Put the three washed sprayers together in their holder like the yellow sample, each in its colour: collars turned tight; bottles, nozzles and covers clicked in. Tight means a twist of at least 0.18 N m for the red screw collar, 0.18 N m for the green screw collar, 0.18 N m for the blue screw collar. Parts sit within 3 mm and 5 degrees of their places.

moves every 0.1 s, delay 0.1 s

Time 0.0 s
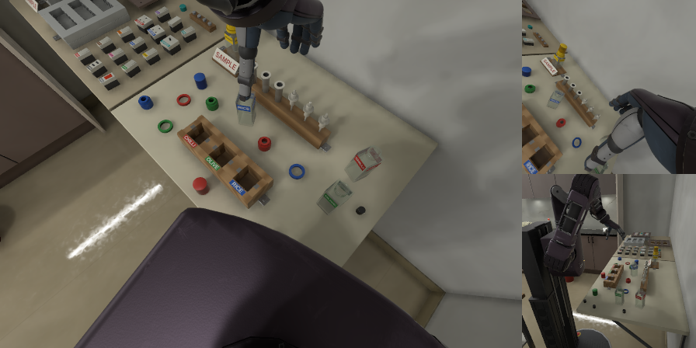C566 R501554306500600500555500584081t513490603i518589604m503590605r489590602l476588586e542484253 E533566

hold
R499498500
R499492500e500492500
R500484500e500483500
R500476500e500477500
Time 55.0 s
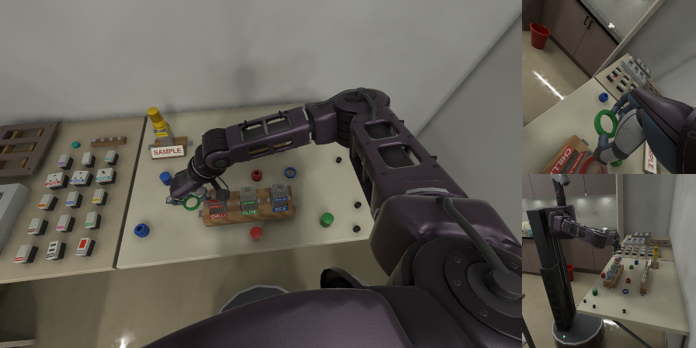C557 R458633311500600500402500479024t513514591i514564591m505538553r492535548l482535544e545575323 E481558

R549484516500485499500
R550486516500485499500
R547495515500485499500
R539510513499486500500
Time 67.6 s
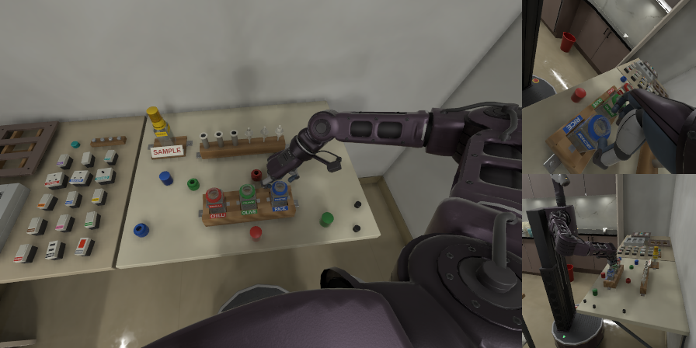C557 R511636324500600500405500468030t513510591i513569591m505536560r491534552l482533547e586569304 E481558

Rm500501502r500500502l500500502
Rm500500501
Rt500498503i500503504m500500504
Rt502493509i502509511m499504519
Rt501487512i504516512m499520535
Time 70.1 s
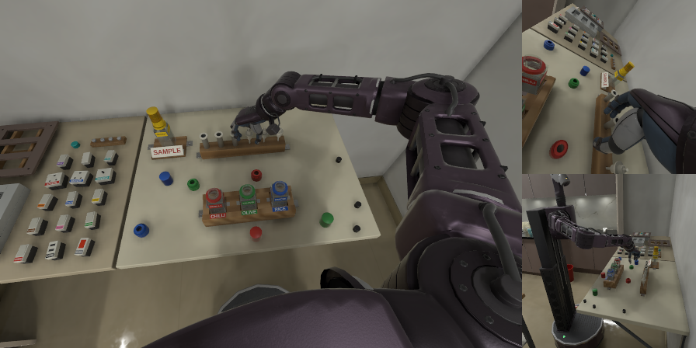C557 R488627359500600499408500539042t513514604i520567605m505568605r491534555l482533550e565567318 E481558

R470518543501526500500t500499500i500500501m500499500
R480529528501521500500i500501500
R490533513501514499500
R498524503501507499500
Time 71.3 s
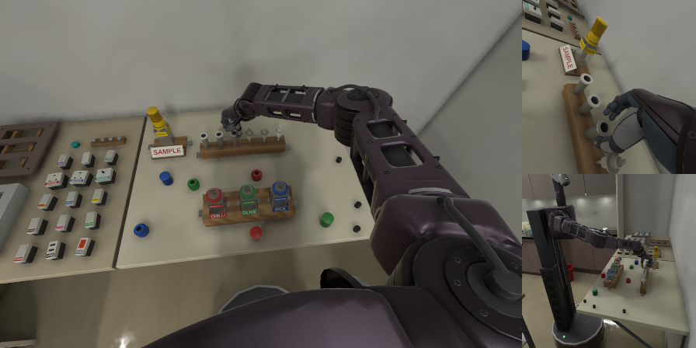C557 R477642378501600500431501573034t513516604i520562605m505562605r491534556l482533550e543575322 E481558

R500501498t500504500i500495500m500495500
R500500498t500504500i500495500m500495500
Rt500504500i500495500m500495500
Rt500504500i500495500m500495500
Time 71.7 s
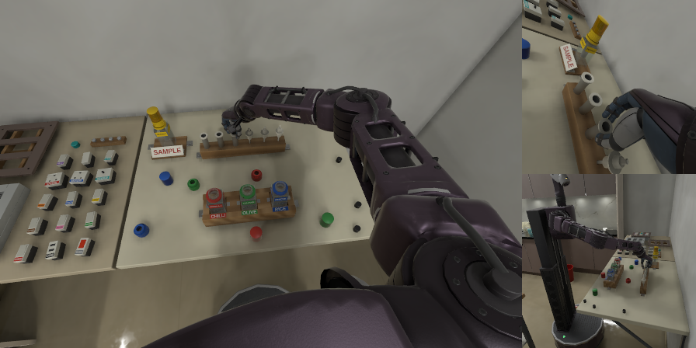C557 R477643377501600500431501573024t513520605i520556605m505557606r491534556l482533550e542576322 E481558

Rt500499500i500495500m500500499
Rt500504499i500499499m500498499
Rt501511497i499497499m500495498r500500498l500500499
Rt502518495i499495498m500492498l501500498
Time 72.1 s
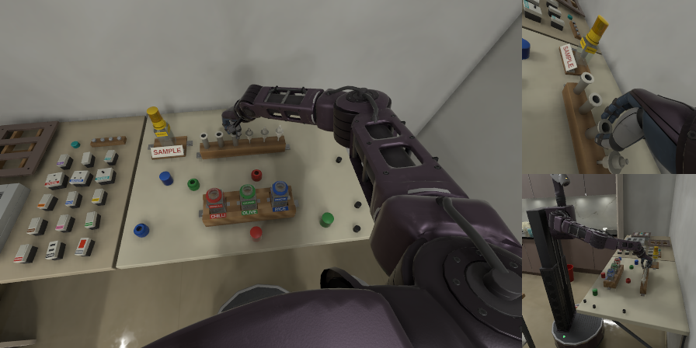C557 R477643377501600500431501573023t513519605i520554605m505556605r491534556l482533550e542576322 E481558

Rt501514497m500493498r500500497
R499491499500498500500l501501498
R499475499500495500500r500500498l501500498
R500459498501488501500i499494498r500500498
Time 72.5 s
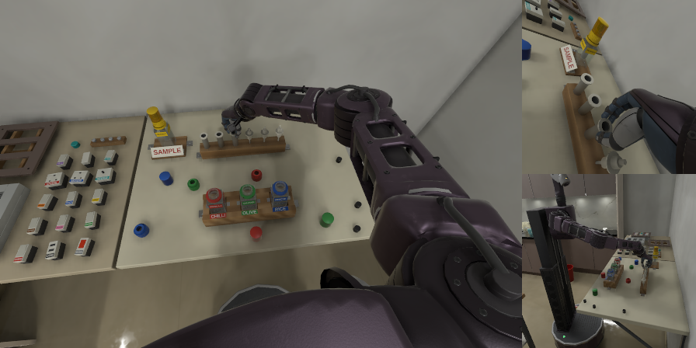C557 R477641377501600500430501571021t513522604i520554605m505555605r492534553l483533547e543576322 E481558

R501448497500479500500t501513496r500500498l500500498
R503450485500473500500t501515496i499493498m499492497r500500498l500500498
R507462466500471500500t501516495m499491496r500500498e529482497
R511475450500471500500t501517495i498492498r500500498l500501498e535487494
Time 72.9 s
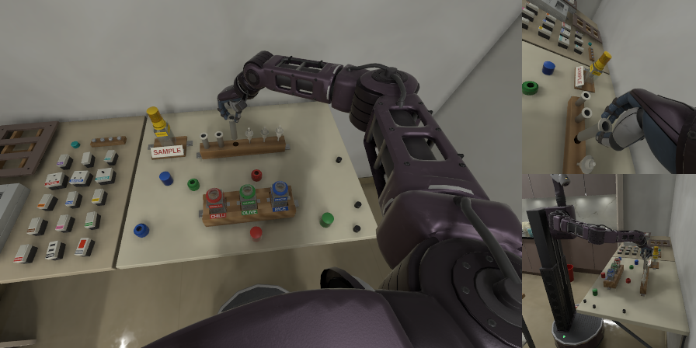C557 R478623374500600500412500548020t513522604i520554605m505555605r492534551l482533545e548568323 E481558

R513480442499470500500r500501498e534491492
R513481441499470500500
R513482442499470500500i499491497r500501499l500501499
R513482441499470500500
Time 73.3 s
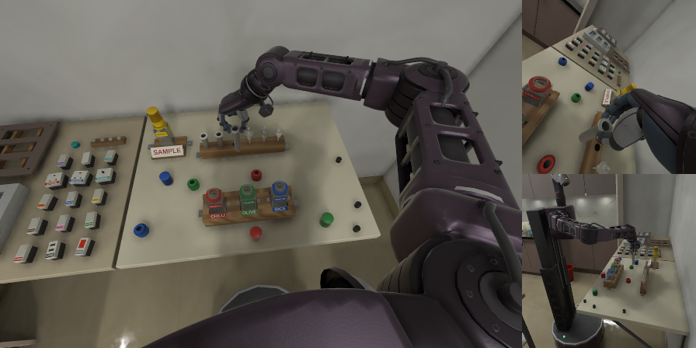C557 R483613349500600501400500504020t513522604i520554605m504555605r492534548l482534543e564563319 E481558

R513482442499470500500
R513483442499470500500t500517495r500501499e518494492
R512486444499471500500e513494494
R509496456499477499500
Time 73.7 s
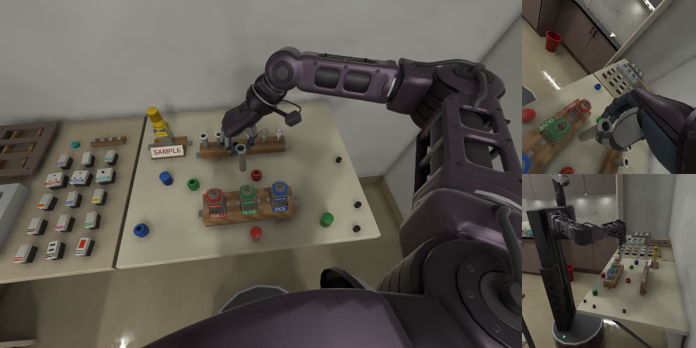C557 R487607330499600501405499469020t513522604i520554605m504555605r492535548l482535543e570562317 E481558

R505513475499486499500
R501520491
hold
R499504499
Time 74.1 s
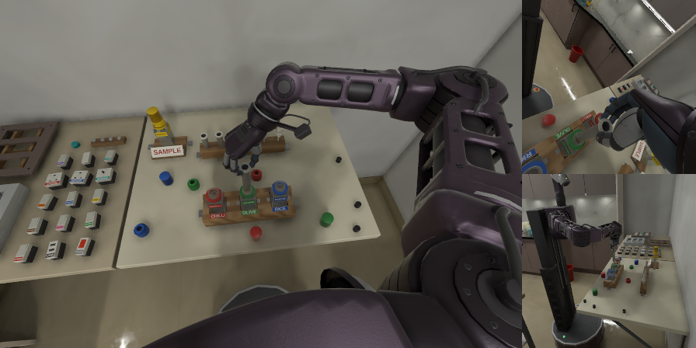C557 R490611321500600500412500453020t512522604i520554605m504555605r492535547l482535543e572563316 E481558

hold
hold
hold
R499500499
R499501499
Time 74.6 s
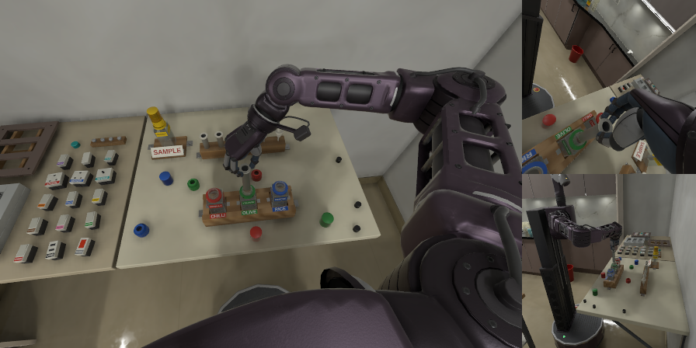C557 R489612321500600500412500453020t512522604i520554605m504555605r492535547l482535543e572564316 E481558

R499504499
R499505499
R500506499
R500505499
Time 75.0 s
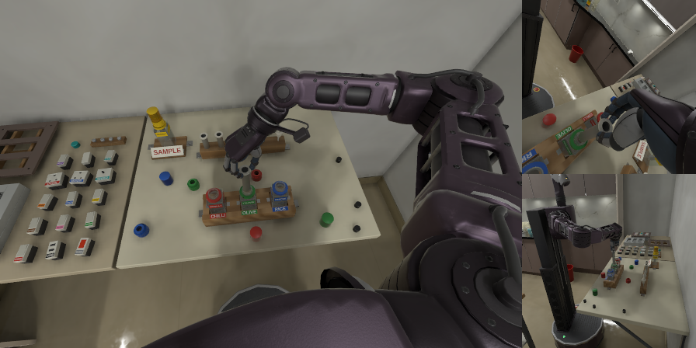C557 R489613321500600500412500453020t512522604i520554605m504555605r492535547l482535543e572564316 E481558

R500503499
R499501499
hold
hold
hold
